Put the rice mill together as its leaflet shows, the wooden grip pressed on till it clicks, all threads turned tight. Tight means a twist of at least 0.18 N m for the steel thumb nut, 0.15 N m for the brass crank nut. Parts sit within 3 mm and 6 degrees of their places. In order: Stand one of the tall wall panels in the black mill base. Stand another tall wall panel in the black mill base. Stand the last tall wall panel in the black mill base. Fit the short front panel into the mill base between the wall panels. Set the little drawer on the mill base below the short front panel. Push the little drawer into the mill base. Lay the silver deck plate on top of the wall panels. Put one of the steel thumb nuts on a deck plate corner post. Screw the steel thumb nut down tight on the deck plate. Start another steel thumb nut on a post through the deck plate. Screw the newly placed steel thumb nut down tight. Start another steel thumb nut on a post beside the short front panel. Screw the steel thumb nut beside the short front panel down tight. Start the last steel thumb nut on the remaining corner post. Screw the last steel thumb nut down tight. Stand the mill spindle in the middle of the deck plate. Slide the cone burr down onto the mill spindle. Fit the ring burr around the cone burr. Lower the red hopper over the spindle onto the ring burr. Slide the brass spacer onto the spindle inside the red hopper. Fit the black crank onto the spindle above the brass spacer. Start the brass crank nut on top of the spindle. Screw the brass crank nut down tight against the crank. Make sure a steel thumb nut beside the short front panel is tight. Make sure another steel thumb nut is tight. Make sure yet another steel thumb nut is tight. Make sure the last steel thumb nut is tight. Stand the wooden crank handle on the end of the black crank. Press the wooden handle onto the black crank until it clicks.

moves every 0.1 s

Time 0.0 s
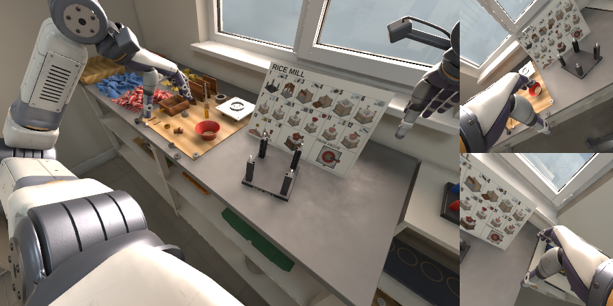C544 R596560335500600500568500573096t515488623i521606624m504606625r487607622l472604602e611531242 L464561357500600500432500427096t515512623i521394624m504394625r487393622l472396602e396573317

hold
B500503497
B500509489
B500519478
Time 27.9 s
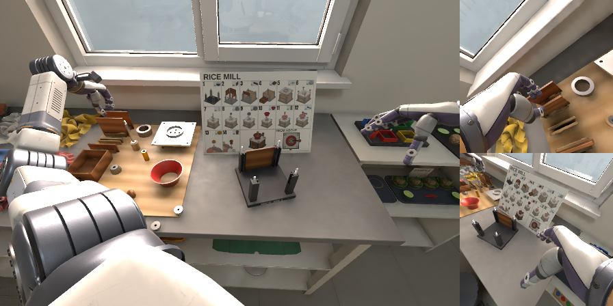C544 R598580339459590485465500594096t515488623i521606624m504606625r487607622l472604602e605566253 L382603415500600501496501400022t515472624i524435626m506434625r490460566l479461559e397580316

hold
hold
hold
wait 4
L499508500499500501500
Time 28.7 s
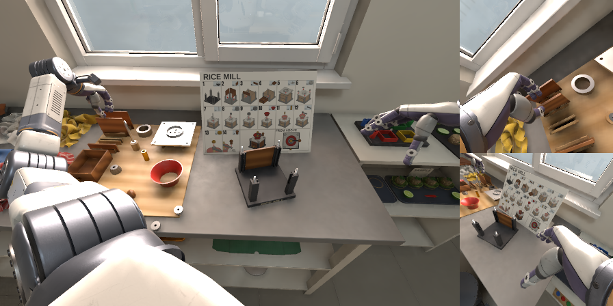C544 R598580339459590485465500594096t515488623i521606624m504606625r487607622l472604602e605566253 L381603415500600501496501400022t515472624i524435626m506434625r490460566l479461559e397581316

L499516500
L499523499
L500522500
L500518500
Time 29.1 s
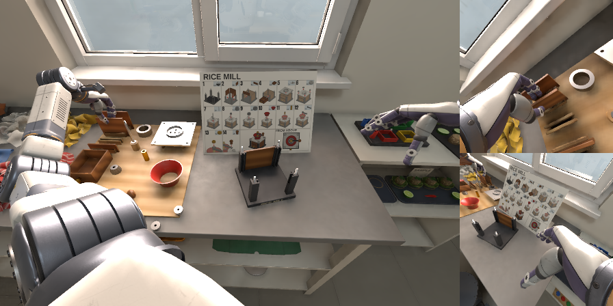C544 R598580339459590485465500594096t515488623i521606624m504606625r487607622l472604602e605566253 L381611415499600500495500400022t515472624i524435626m506434625r490460566l479461559e398584315

L500514500
L500508500
hold
hold
hold
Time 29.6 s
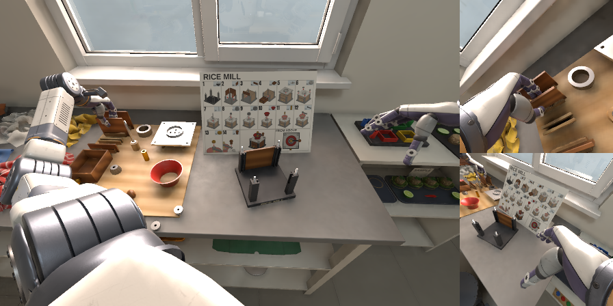C544 R598580339459590485465500594096t515488623i521606624m504606625r487607622l472604602e605566253 L381614415499600500496500400022t515472624i524435626m506434625r490460566l479461559e398585314

Lt500497501i500506500m500504501
hold
Lt500496500i500506500m500505500
Lt500495500i500506500m500506500
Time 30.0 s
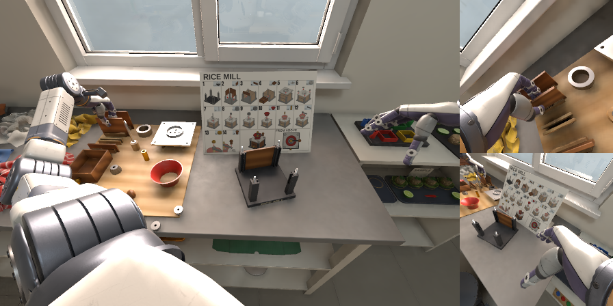C544 R598580339459590485465500594096t515488623i521606624m504606625r487607622l472604602e605566253 L381614415499600500496500400015t516469625i524440626m506438626r490460566l479461559e398585314

Lt499495500m500506500
Lt499495500
Lt500498499m500502499
Lt501493498i499503499m500504498r500500499l500500499
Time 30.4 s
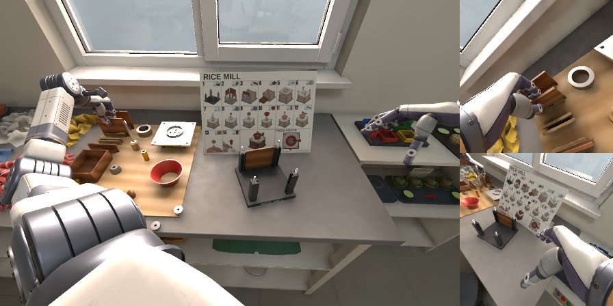C544 R598580339459590485465500594096t515488623i521606624m504606625r487607622l472604602e605566253 L381614415499600500496500400005t515464625i524444626m506444626r490460566l479461559e398585314

Lt501488496i498508497m499506497r500500497l500500497
Lt501484494i498510496m499508496
Lr500500497l501500497
Lt502486495m500507497r500500497l501499498
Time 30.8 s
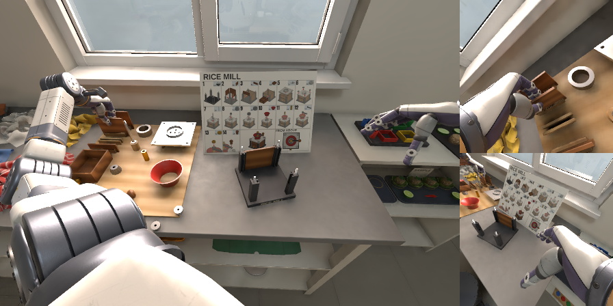C544 R598580339459590485465500594096t515488623i521606624m504606625r487607622l472604602e605566253 L381614415499600500496500400001t515462624i524446625m506446625r490460563l479461556e398585314

Li498508497l501499498
Lt501487495r500500497l500500498
Lt501488496m499506498l500500498
L500498500t501490497i498506498m499505498r500499497l500500498
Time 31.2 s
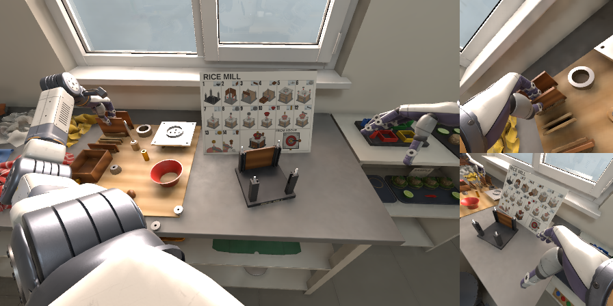C544 R598580339459590485465500594096t515488623i521606624m504606625r487607622l472604602e605566253 L381614415499600500496500400001t515462624i524446625m507446625r490460559l479460554e398585314

L500486500m499504498l500499498
L503473499t501491497i499505498
L517465494500504500500t500493498i499505499m500503499r499499499l500499499
L533466488500507500500i499504499
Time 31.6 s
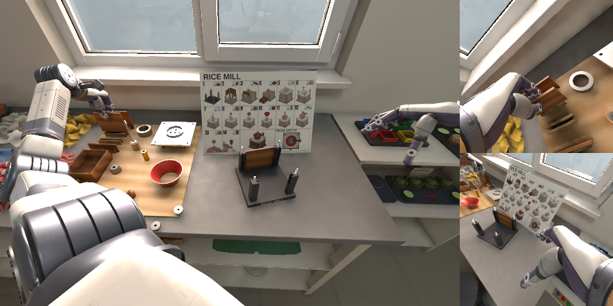C544 R598580339459590485465500594096t515488623i521606624m504606625r487607622l472604602e605566253 L383606414499600500494500400002t515463624i524446625m506446625r490459557l479459552e398583315

L547474482500511500500t500494498m500503499r499499499
L554482480499512500500t500495499i499503499m500502499r500499500e497509489
L558487479499513500500t500497499i500502499r500499501l500500501e498508490
L558488479499513500500t500498499i500501499m500501499r500500502l500501502e499507493
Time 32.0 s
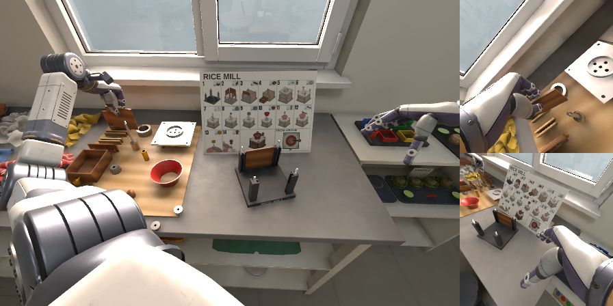C544 R598580339459590485465500594096t515488623i521606624m504606625r487607622l472604602e605566253 L399598408499600500482500402003t514464624i523446626m506446625r490458557l478459552e397586311

L559488479500514499500r500501503l501501503e501506496
L558489479499514499500i500501500r500501503l501501503
L559489479499514499500t501494498i499503499m500503498
L559488479499513499500t501489497i499505498m499505497r500499500l501500500
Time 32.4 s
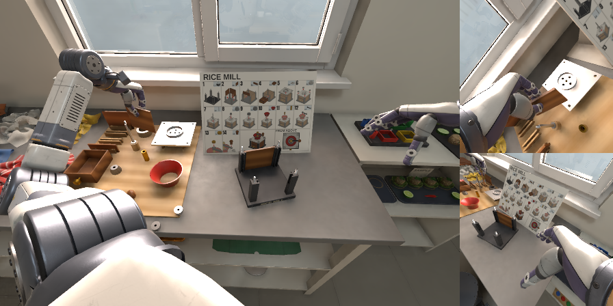C544 R598580339459590485465500594096t515488623i521606624m504606625r487607622l472604602e605566253 L421594400498600500465500406003t514464624i524446626m506445625r490459560l479460555e397588310

L559488479500513499500t502487496i499507497m499506497r500499498l500499498
L558487479500513499500t502486495m499506497r500499497
L559488479499514499500t502486495l500500498e501488511
L558488479499514500500r500499497l500499498e500485512
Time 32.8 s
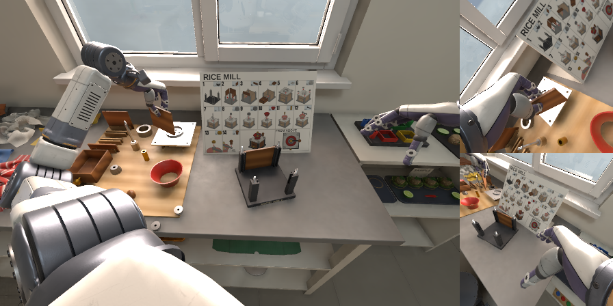C544 R598580339459590485465500594096t515488623i521606624m504606625r487607622l472604602e605566253 L446589391499600500447500415001t515463624i525447625m506446624r490458558l478459553e398586313

L558488479499514500500i498507498e501481515
L558487479500513499500e503478517
L558487480500513499500
L558488480500513499500t501488496i498506497l500500499
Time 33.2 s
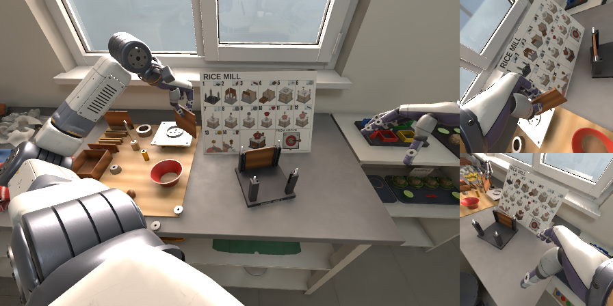C544 R598580339459590485465500594096t515488623i521606624m504606625r487607622l472604602e605566253 L468584383499600500433499426001t515463624i525447626m506446624r490457556l478458551e399578320

L558488479499513499500t501489497m500505498
L558488479499513499500t501490497i498505498
L558487479500513499500
L558487480500513499500t501491497
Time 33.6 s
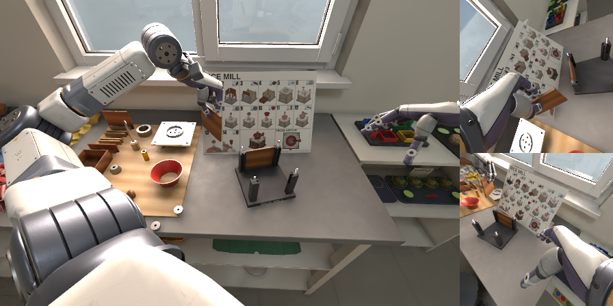C544 R598580339459590485465500594096t515488623i521606624m504606625r487607622l472604602e605566253 L490579375499600500421499439002t514463624i524447625m506446625r490457556l478458551e402561328

L558487480500513499500t501492497i499505498m500504498
L558487480500513499500t501493498i499504498e528437518
L558487479500513499500t501494499i499504499m500503499e536441517
L559487479500514499500t501492498i499504499
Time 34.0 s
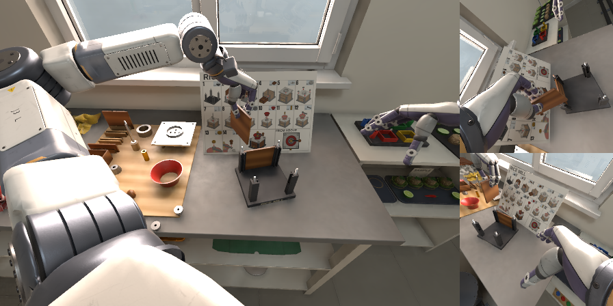C544 R598580339459590485465500594096t515488623i521606624m504606625r487607622l472604602e605566253 L512575366499600500412499453002t514463624i524447625m506446625r490457556l478458551e412536335

L559487480500514499500t501491497m500504498
L559488480500513499500t501494498m500503498
L558494481499513499500t501496499i499503499m500503499r500500501l501501501
L555503481500512499500t501497499i500502499m499502499r500501502l501501502
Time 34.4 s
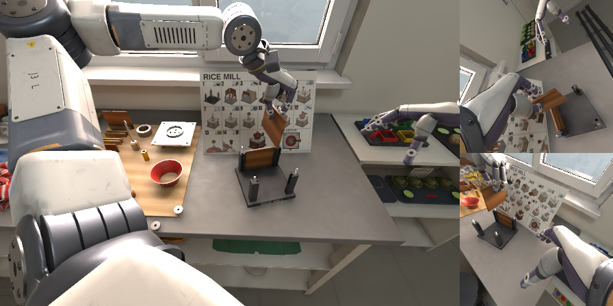C544 R598580339459590485465500594096t515488623i521606624m504606625r487607622l472604602e605566253 L534571358498600500405499469002t515464624i524447626m507445625r490457556l478458551e430518340

L539525487500509499500t501497499r500501503l501501503
L522542493t500498499i500501499m500501499r500501503l500501503
L507546498499502499500t500496499r500501503
L501537500t501492498i499503499m500503499r500500501
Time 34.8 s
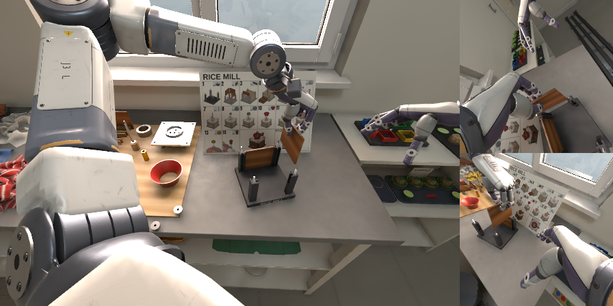C544 R597580339459590485465500594096t515488623i521606624m504606625r487607622l472604602e605566253 L545583355499600500403499478003t515464624i524446625m507445625r490458560l478460554e442517343

L499521500500500499500t501488497i498505499m499505498r500500499l501499499
Lt501487496i498507498m499506497r500499497l501499498
Lt501489496
Lt501492498i499506498m500505498r499499497l500499498
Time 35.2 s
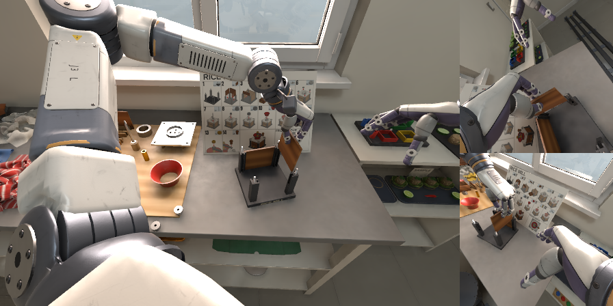C544 R597580339459590485465500594096t515488623i521606624m504606625r487607622l472604602e605566253 L545589355499600500403499478001t514463624i524446626m506446625r490458558l479459553e442519344

Lt501495499i499504499m500503499
Lt501496499r499500500
L501500500t501497499i500502499m500502499r500501502l500501502
L503500502499497500500t501498499r500501503l501502503e502502502
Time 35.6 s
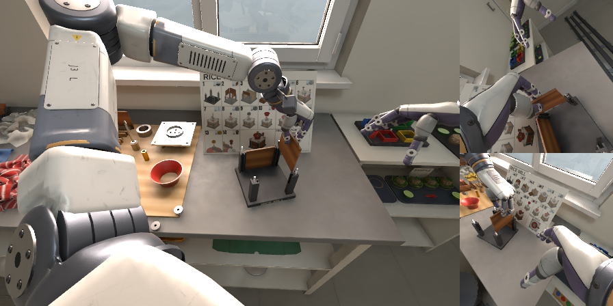C544 R598580339459590485465500594096t515488623i521606624m504606625r487607622l472604602e605566253 L545588355500600500403499478003t514464625i523447626m506446625r490458557l478458552e442519344

L505501505498495500500i500501499m500501499r500501504l501502503
L504501505m500501500l501501503
Lr500501503
Lt501493498i499503499m500503499r500500501
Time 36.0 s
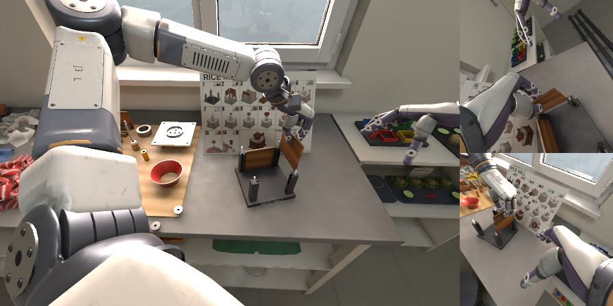C544 R597580339459590485465500594096t515488623i521606624m504606625r487607622l472604602e605567252 L547589356500600498404499473004t515464624i524446625m506445625r490459562l479460556e444519345

Lt501492498i499504499r500499498l500499499
Lr500500497l500499498
L500500500502500500500t500494499r500500497
L500500499504500501500t500496499i499503499l500500499
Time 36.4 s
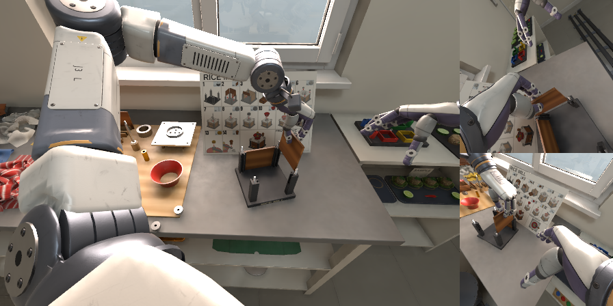C544 R598580339459590485465500594096t515488623i521606624m504606625r487607622l472604602e605567253 L547589356500600498404499473002t515464624i524447626m507446625r490459560l478459554e444519345

L500502499505501501500t500497499i500502499m500502499
L500504499504501501500r500500501l501500501
L500507500t500497499r500500502
L500508500t500498500i500501500r500500503l501501502
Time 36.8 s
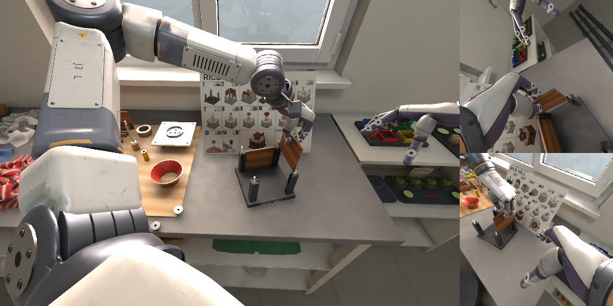C544 R598580339459590485465500594096t515488623i521606624m504606625r487607622l472604602e605567253 L547590356499600504403500474003t515464624i524447625m507446625r490459560l479460555e445518344

L499507500m499501500l500501502
Lr500500502
Ll500500501
L500501501r500501502l501500501
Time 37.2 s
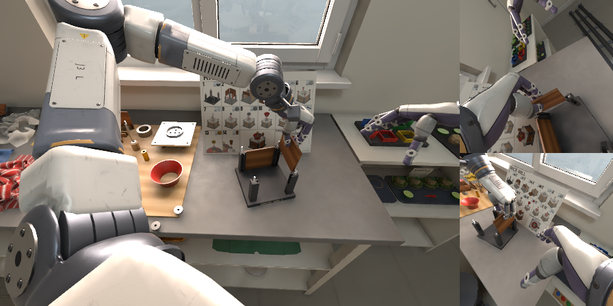C544 R598580339459590485465500594096t515488623i521606624m504606625r487607622l472604602e605567253 L546592356498600504403499474004t514465625i524447626m506446626r490459563l478461557e445518345

hold
L500500501
L500497500l500500501
L500493500
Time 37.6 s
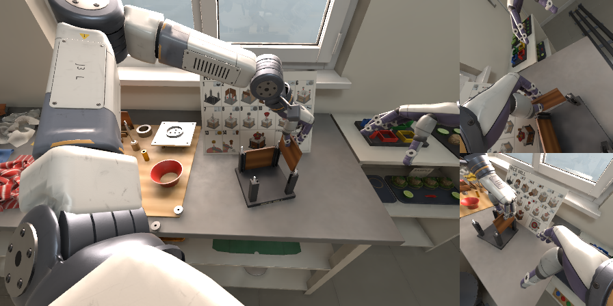C544 R598580339459590485465500594096t515488623i521606624m504606625r487607622l472604602e605567253 L546592356498600504403499474004t514465625i524447626m506446626r490460564l479461557e445518345

L500490500t501498499m500501499
L500490500
L500493500
hold
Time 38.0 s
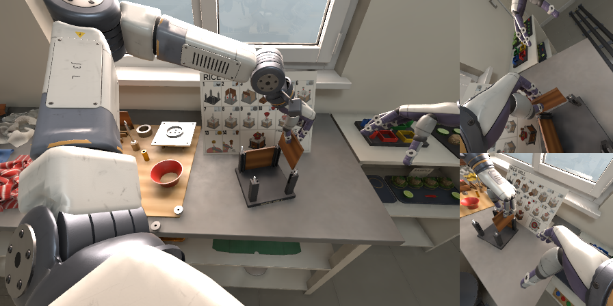C544 R598580339459590485465500594096t515488623i521606624m504606625r487607622l472604602e605566253 L546588356498600504403499474004t515465625i524447626m506446625r490460564l479461558e444517344

hold
hold
L500501501496500499500
L500502502492500498500
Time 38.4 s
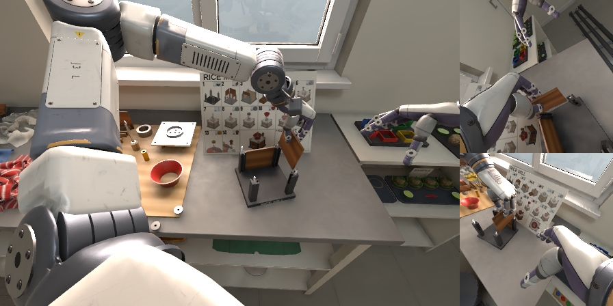C544 R598580339459590485465500594096t515488623i521606624m504606625r487607622l472604602e605566253 L546588356499600502403499474004t515465625i524446626m506446625r490460564l479461558e444518344

L500503504490499498500
L499503504491499498500
hold
hold
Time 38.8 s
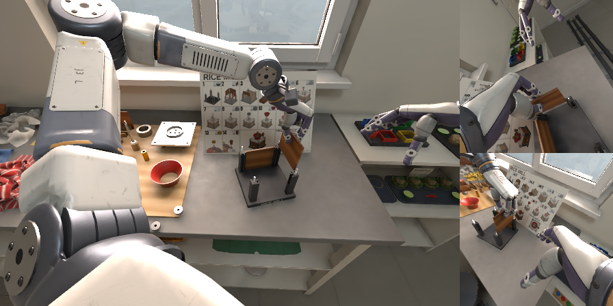C544 R598580339459590485465500594096t515488623i521606624m504606625r487607622l472604602e605566252 L546589357501600491404499473004t515465625i524446626m506446625r490460564l479461558e443522345

hold
hold
hold
L501501500499500500500
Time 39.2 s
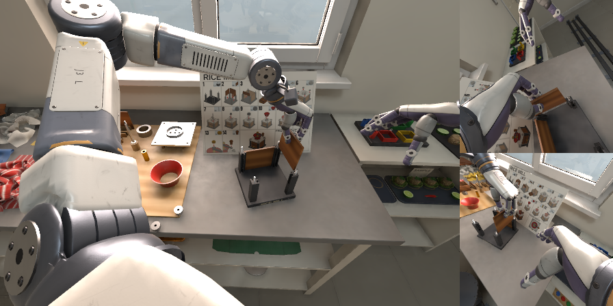C544 R598580339459590485465500594096t515488623i521606624m504606625r487607622l472604602e605566253 L546589357501600491404499473004t515465625i524446626m506446625r490460564l479461558e442522346

L501503500498500500500
L501505500
L500506501
L500506500
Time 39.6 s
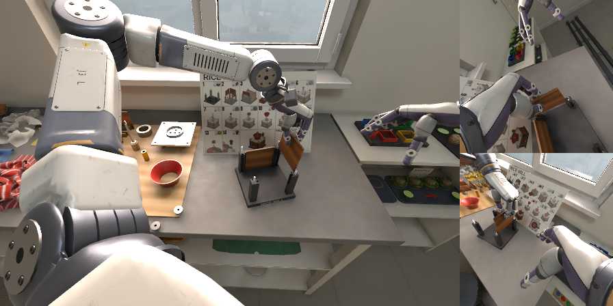C544 R598580339459590485465500594096t515488623i521606624m504606625r487607622l472604602e605566253 L547591357501599489404498473004t515465625i524446626m506446625r490460564l479461558e443523346

L500506500
L500504500
hold
hold
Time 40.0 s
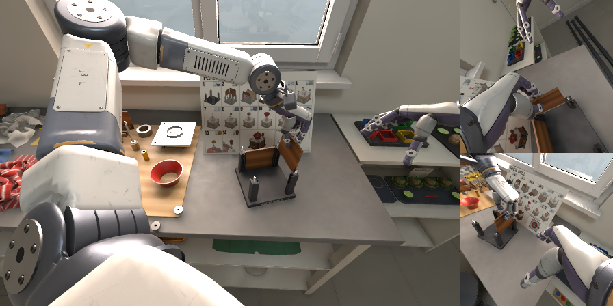C544 R598580339459590485465500594096t515488623i521606624m504606625r487607622l472604602e605566253 L547593357501599489404498473004t515465625i524446626m506446625r490460564l479461558e443523346

hold
L499512500500500499500
L499524499
L498536499500500498500
L499537500e509502503
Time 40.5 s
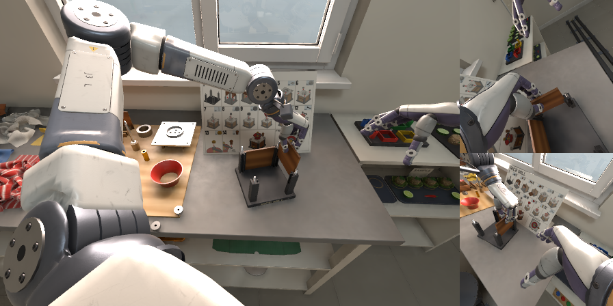C544 R598580339459590485465500594096t515488623i521606624m504606625r487607622l472604602e605566253 L546598357502599489404499473004t515465625i524446626m506446625r490460564l479461558e444525347

L498534500500500498500e510500502
L499528499t500498499e510500502
L500521499501500499500
L500515500
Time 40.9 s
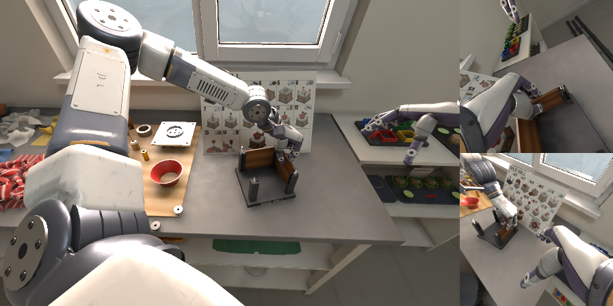C544 R598580339459590485465500594096t515488623i521606624m504606625r487607622l472604602e605566253 L546611356504599490404502473004t515465624i524447626m506446625r490460564l479461558e448525348

Lt500494498i499502499m500502499l500500499
L500503500t500490498i499504499m500503499r500499498l500500498
Lt501489497i499504498m500504498r500500497l501499497
Lt501488497i499505498m500504498r500500497
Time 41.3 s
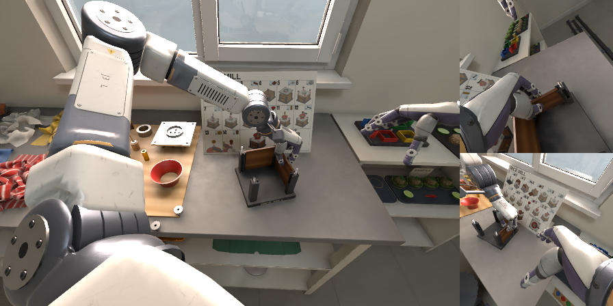C544 R598580339459590485465500594096t515488623i521606624m504606625r487607622l472604602e605566253 L546613356505599490404502473002t515464624i524447626m506446625r490459562l478460556e449526348

Lt501491497i499504498r500500497l501499498
Lt500496499i499502500m500502500r500500499
L500500500500501500500t500501500i500500501m499500500r500500502l500501501
Lt500502500i500498500m500498500r500500502l500501502
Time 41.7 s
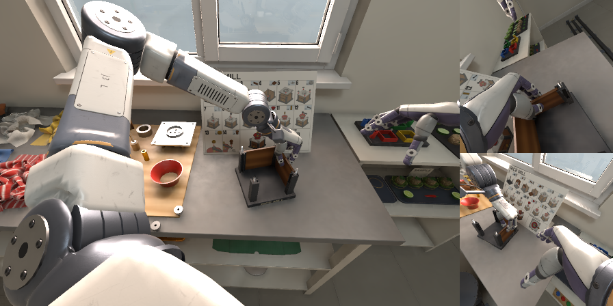C544 R598580339459590485465500594096t515488623i521606624m504606625r487607622l472604602e605566253 L546613356505599490403502474004t514465624i524446626m506446625r490460562l479460555e449526348

Lt500504500i500496500m500496500
L500495500t500509500i501486500m500489500r500500501l500500501
L500484500t500507500i500488499r500500502l500500502
L500470500t501503500i499493499
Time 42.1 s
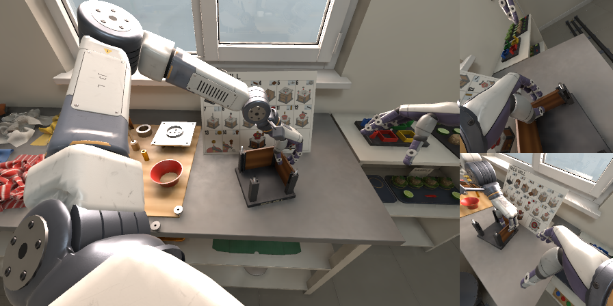C544 R597580339459590485465500594096t515488623i521606624m504606625r487607622l472604602e605566253 L546610356505599490403502474022t514473624i524435625m506436625r490460564l478461557e447525348

L500459500r500500502l500500502
L500452500r500500502
L500450500
L500456500l501500501
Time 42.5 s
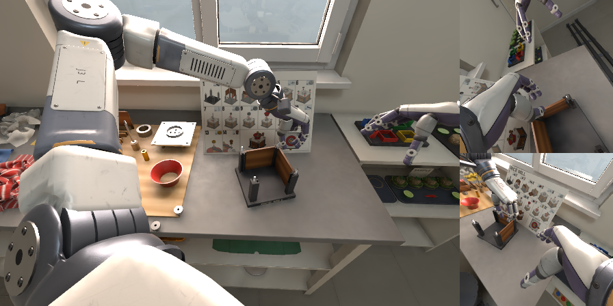C544 R598580339459590485465500594096t515488623i521606624m504606625r487607622l472604602e605566253 L546592356505599490403502474022t515472624i523434625m506435625r490460566l478461559e442521345

L500466500
L500479500
hold
hold
